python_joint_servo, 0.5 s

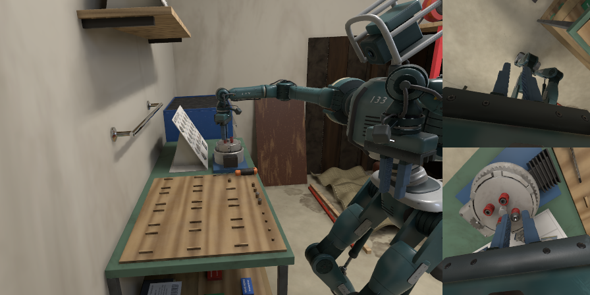R joints 99 66 -101 64 -85 90 26, 490 -535 152, -1 0 -100, 48 88 0, 21. L joints 97 86 -68 126 108 -113 61, 298 362 266, -1 0 -100, 30 -95 -1, 21. Torso joints 328. Base. Camera 703 823 536, -13 -94 -30, -99 16 -5
right.servo_j([1.728, 1.152, -1.756, 1.119, -1.491, 1.570, 0.458])
right.gripper.move(0.021)
left.servo_j([1.690, 1.507, -1.193, 2.205, 1.892, -1.968, 1.070])
left.gripper.move(0.021)
torso.move(0.328)
base.move(0.000, 0.000, 0.000)

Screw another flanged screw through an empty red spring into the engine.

right.servo_j([1.691, 1.158, -1.706, 1.122, -1.512, 1.577, -0.755])
right.gripper.move(0.020)
left.servo_j([1.688, 1.509, -1.195, 2.208, 1.889, -1.964, 1.069])
torso.move(0.329)
